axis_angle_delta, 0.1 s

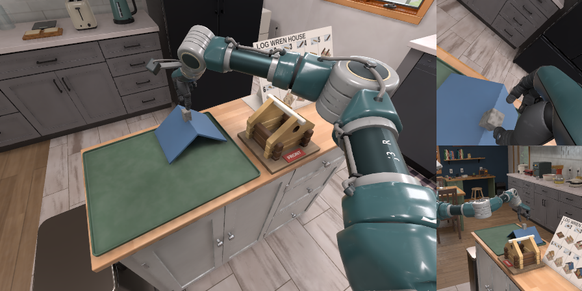R 681 -91 1083, 0 1 -100, 98 18 0, 24, tips 15 20 124, 15 74 126, 6 43 74, -10 40 66, -21 39 59. Base. Head -18 46. Camera 131 -28 1451, 65 -21 -73, -31 -95 0

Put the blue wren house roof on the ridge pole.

position: 0.0 0.0 -0.9; rotation: -0.15 -0.63 0.76 0.7; gripper: 2.3; thumb: 0.0 0.0 0.0; index: 0.0 0.0 0.0; middle: 0.0 0.0 0.0; ring: 0.0 0.0 0.0; little: 0.0 0.0 0.0
base: 0.0 0.0 0.0
head: -0.1 0.0
